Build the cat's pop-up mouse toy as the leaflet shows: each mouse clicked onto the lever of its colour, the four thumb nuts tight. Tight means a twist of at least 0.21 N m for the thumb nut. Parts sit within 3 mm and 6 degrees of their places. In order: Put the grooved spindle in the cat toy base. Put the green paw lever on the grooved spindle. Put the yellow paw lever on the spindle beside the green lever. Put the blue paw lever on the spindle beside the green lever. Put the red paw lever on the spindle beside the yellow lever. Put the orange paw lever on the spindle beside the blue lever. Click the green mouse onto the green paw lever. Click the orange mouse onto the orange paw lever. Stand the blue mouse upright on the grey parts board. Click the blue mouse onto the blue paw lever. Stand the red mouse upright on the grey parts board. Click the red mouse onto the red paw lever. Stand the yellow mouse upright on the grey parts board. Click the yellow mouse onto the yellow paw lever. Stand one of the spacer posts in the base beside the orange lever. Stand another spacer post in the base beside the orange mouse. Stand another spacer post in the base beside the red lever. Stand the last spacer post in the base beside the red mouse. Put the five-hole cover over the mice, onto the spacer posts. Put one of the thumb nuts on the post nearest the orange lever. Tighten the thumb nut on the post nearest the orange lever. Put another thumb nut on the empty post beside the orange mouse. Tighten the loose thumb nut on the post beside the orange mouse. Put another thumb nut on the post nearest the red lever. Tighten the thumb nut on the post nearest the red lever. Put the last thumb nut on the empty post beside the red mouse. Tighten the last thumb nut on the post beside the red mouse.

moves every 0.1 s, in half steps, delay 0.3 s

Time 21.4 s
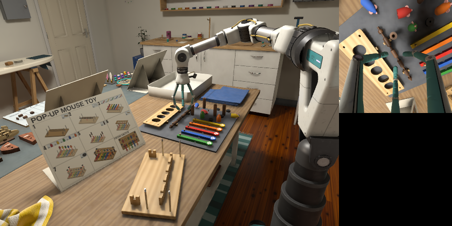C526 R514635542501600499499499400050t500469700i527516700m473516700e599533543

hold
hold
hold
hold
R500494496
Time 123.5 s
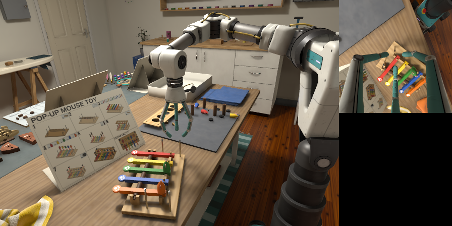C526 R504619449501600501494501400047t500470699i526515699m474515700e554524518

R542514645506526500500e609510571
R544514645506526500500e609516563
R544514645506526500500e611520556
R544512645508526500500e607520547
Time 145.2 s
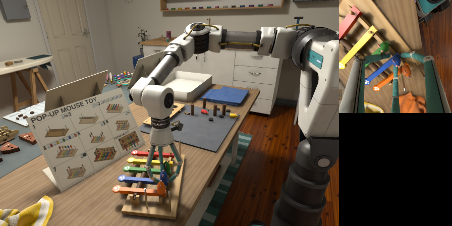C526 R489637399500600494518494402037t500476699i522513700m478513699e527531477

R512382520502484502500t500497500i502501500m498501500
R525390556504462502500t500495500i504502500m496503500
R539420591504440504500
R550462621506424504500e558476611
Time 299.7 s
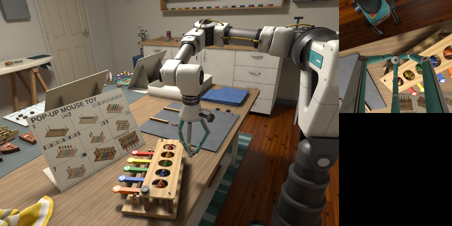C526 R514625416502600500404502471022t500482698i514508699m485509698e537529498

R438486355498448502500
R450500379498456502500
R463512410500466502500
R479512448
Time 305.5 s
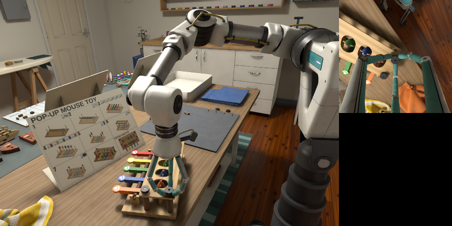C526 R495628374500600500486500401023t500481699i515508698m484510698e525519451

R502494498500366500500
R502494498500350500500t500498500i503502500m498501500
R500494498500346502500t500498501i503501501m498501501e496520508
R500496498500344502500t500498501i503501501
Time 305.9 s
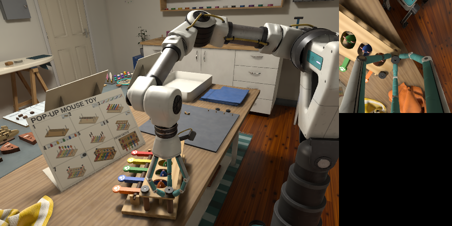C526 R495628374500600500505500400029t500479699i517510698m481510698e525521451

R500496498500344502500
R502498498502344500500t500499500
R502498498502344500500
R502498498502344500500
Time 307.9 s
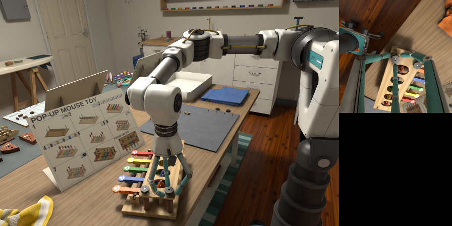C526 R494627374499600500403500524036t500475700i521512699m479512699e523535457

R502500498500392500500t500505500i496498500m504498500
R500500498500440500500t500505500i496498500m504498500
Rt500505500i496498500m504498500
R502498498t500504500i496498500m504498500
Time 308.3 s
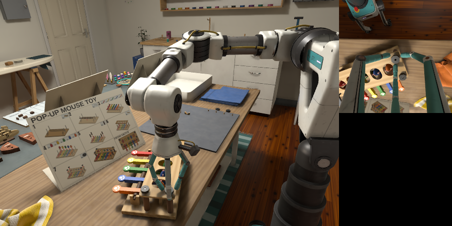C526 R495627374500600500420500440035t500476700i521512699m479512699e523536457

Rt500503499i497498499m503498499
Rt500507497i492495497m509495497
Rt500510496i489493495m513493495
Rt500509497
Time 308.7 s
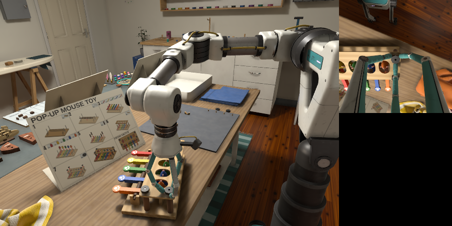C526 R494627375500600500438500422025t500482700i516509700m483510700e523536457

hold
Ri490494497m511494496
R502498496500526500500
R502498496500574500500
R502498496500618500500
R502498496500642500500i489494496m512493496
R502498496500652500500t500510497i487493495m514492495
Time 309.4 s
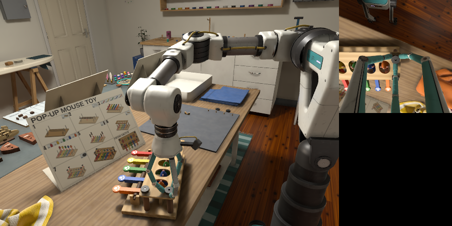C526 R494627375500600500436500423022t500483699i515509699m484509699e523536457

R502498496500654500500t500512496i485492494m516491494e500488494
R502498496500656500500i485491494
R500498496500656500500
R500498496500656502500
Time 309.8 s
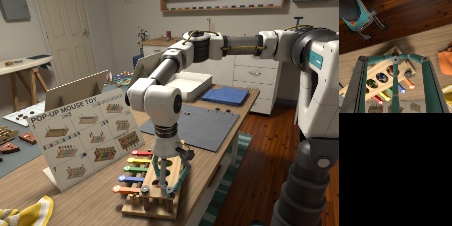C526 R495627374500600500401500485022t500483699i515509699m485509699e523536457

R500498496500656502500
R500498498500656500500
R500498498500658500500
R500498498500658500500e500488494
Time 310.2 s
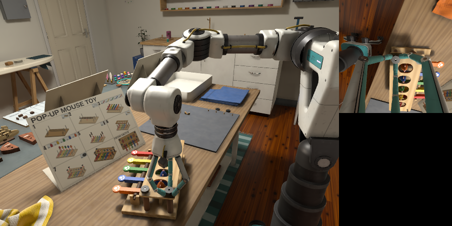C526 R495628374500600500426500567021t500484698i515509699m485509699e523534456

R500498498500656500500
R500498498500656500500
R500498498500656502500
R500498498500656500500i483491494m516490494
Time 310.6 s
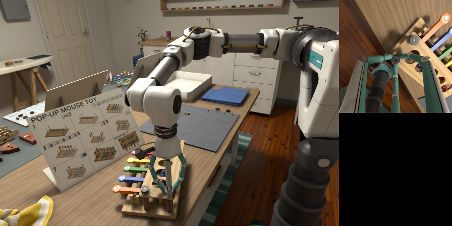C526 R494628374500600500506500600021t500484698i515509699m485509699e523532455

R502498498500656500500
R502498498500656500500e502480494
R502498498500656500500
R502498498500656500500
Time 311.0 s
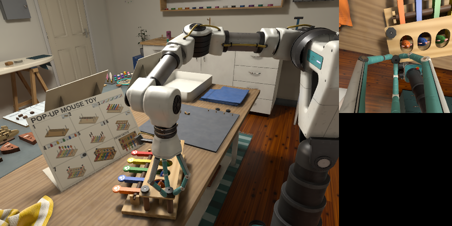C526 R494628374500600500581500558021t500484698i515509699m485509699e523530454

R502498498500656500500
R502498500500658500500
R502498498500658500500
R504498498500656500500
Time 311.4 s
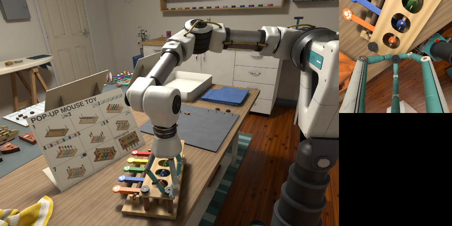C526 R494628374500600500596500474021t500483698i516508699m486509699e524526453

R504498498500656500500t500511497i482493494m514490494
R504498498500630500500t500506498i491496497m507495497
R502498498500582500500t500501500i501500500m501500500
R502498498t500499500m500501500
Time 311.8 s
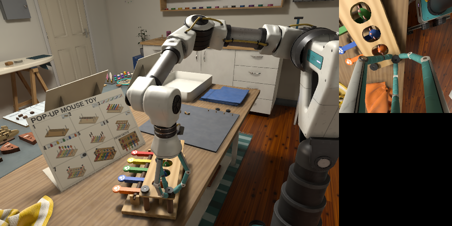C526 R494628375500600500540500408021t500483699i515508699m486509699e524523452

Rt500499500i502501500m500501500
R502498498500478500500t500498500i502501500m499501500
R502496498500428500500t500498500i502502500m498501500
R502496498500384500500t500497499i503502500m497502499
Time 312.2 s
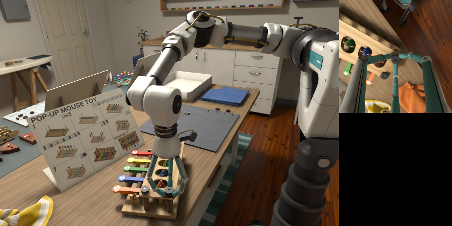C526 R494628375500600500484500401025t500481699i517509699m484510699e525520451

R500494498502358500500e498518506
R502496496502348500500t500498500m498501500
R500496496502344502500t500498501i501501500m498500501
R502498496500344500500
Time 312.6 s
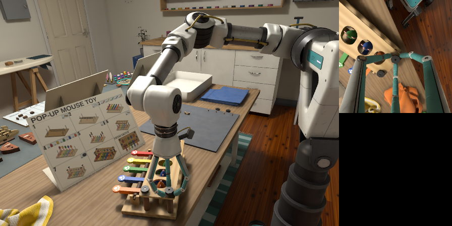C526 R494627374500600499525499403031t500478698i520511699m481512699e524523453

R502498498500344500500
R502498500500344500500
R502498500500344500500
R502498498500344500500
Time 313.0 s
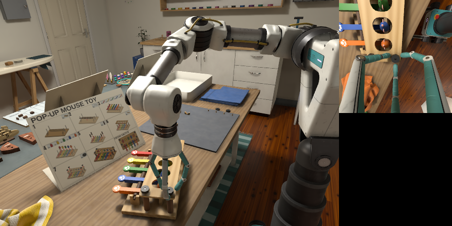C526 R494627374500600500585500448035t500476699i521512699m479512699e524525453

R500498498500344502500
R502498498500344502500
R502498498500344500500
R502498498502344500500
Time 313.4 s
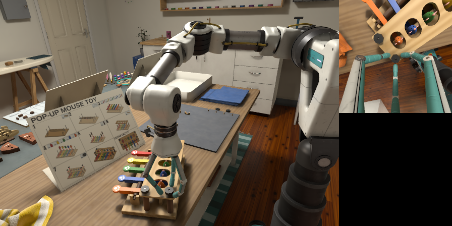C526 R494627374500600500594500534036t500476699i521512699m479512699e524529455

R500498498500344500500
R502498498500344500500e498510500
R502498498500344500500
R502498498500344500500
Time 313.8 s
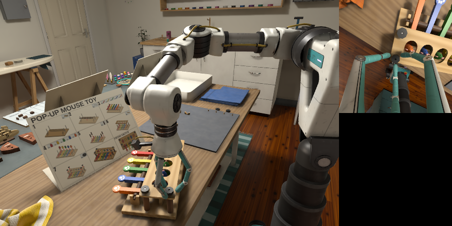C526 R494627374500600500533500594036t500476699i521512699m479512699e523531455

R502498498500344500500
R502498498500344500500
R502498498500344500500
R502500498500342500500
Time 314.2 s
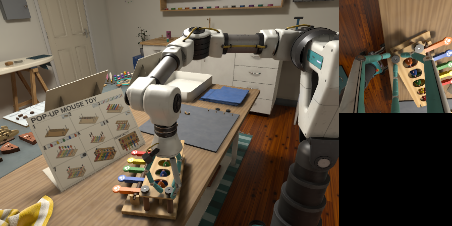C526 R494627374500600500448500585036t500476699i521512699m479512699e523533456

R502500498500342500500
R500502498500344500500
R500500498500344500500e500506500
R500500498502370500500t500504500i496498500m504498500
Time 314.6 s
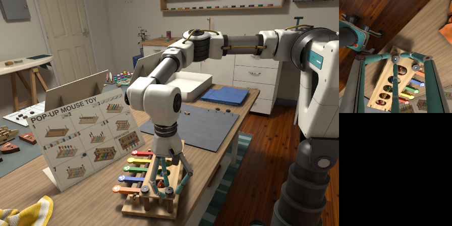C526 R494627374500600500401500513036t500476699i521512699m479512699e523535457

R502500498502416502500
Rt500504500m504498500
R502498498500488500500t500504500i496498500m504498500
Rt500504500m504498500
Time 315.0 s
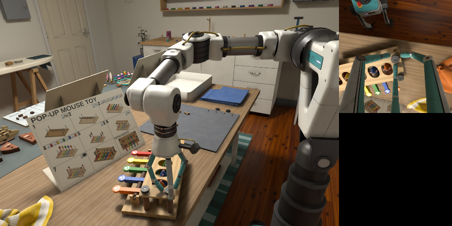C526 R494627374500600500431500428031t500478699i519511699m481511699e523536456

Rt500499500i501500500m501500500
Rt500504498i494497498m507496497
Rt500510497i488493496m513492495
Rt500509497
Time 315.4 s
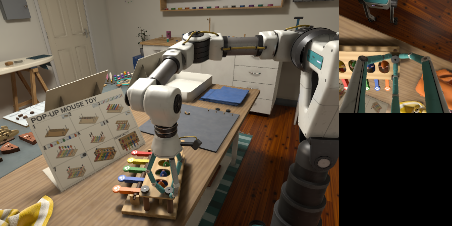C526 R494627374500600500439500421024t500481699i516509699m484510700e523536457

R502498498
R502498498500508500500
R502498498500550500500
R502498498500596500500
R502498498500632500500
R502498498500648500500
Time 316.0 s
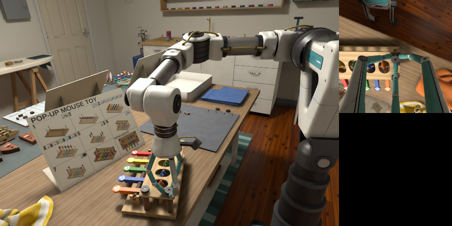C526 R494627374500600500438500422022t500482698i515509699m485509699e523537457

R502498498500654500500
R502498498500656500500t500510497i488493495m513490495
R502498498500656500500t500511497i486492495m514489494e500490498
R502498498500656500500t500512497i485491494m516488494
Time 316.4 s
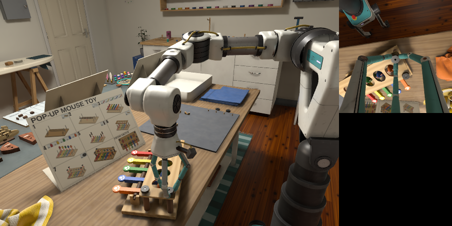C526 R494627374500600500404500474022t500482698i515508699m485509699e523536457

R502498498500656500500
R502498498500658500500
R502498498500658502500t500512496m515488493
R502498498500656502500e500486494
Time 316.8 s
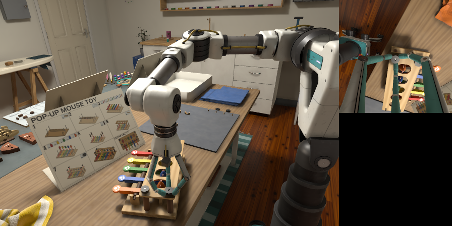C526 R494627375500600500419500558021t500483699i514508699m486509699e523534456

R502498498500656500500
R502498498500656500500
R502498498500656500500
R502498498500656500500
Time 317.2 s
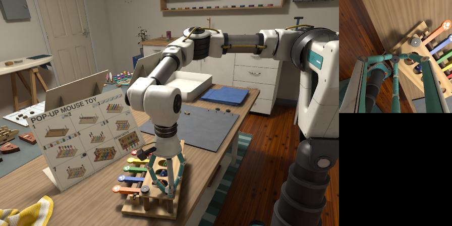C526 R494627375500600500495500600021t500483699i515508699m486509699e523533456

R502498498500656500500e500482490
R502498498500658500500
R502498498500658500500
R500498498500656500500
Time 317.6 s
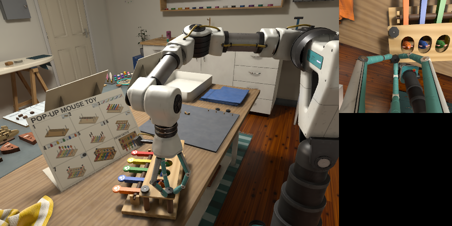C526 R495627375500600500574500567021t500483699i515508699m486509699e523530455

R500498498500656500500
R500498498500656500500
R502498498500656500500i484492494m514488494
R502498498500656500500
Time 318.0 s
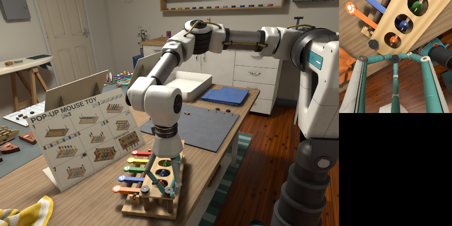C526 R495627374500600500599500484021t500482699i515508699m486509699e524527454

R502498498500658500500
R500498498500650500500t500509498i488494496m511491496
R502498498500606500500t500503499i496498499m504497499
R502500498500558500500t500499500i501500500m500501500
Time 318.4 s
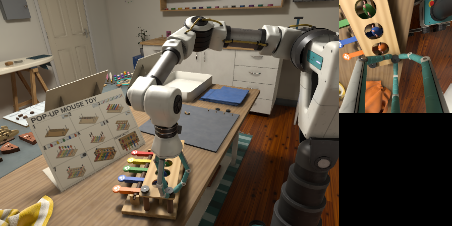C526 R495627374500600500550500413021t500483699i514509699m486509699e524524453

Rt500499500m499501500
R502498498500500500500t500498500i501501500m499500500
R502498498500454500500t500498500i502501500m498500500e498504498
R502496498500404500500t500496500i503502500m497501500
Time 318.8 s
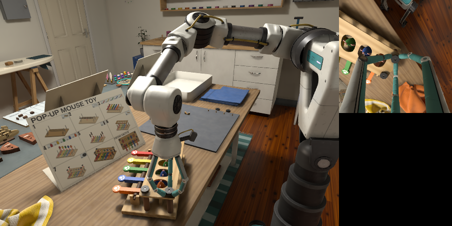C526 R494627374500600500486500401023t500481699i515509699m485510700e524521451

R502496500500368500500t500498500i503502500m496502500
R500496500500352500500t500498500i503502500
R500498500500346500500
R500498498500344500500m499500500
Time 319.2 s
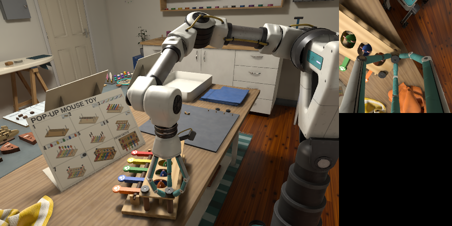C526 R495627374500600500505500400029t500478699i518510699m482511700e524521452

R502498498502344502500t500499501
R502498498502344502500
R502498498502344502500i501500500
R502500498500344500500
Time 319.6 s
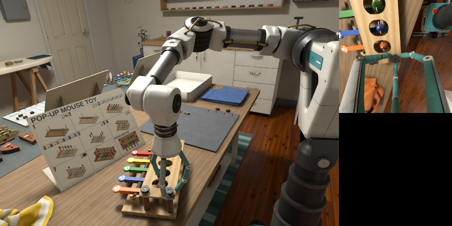C526 R494627374500600500579500439035t500476699i521512699m480512700e524526454

R502500498500344500500
R502498498500344500500e500512506
R502498498500344500500
R502498498502344500500
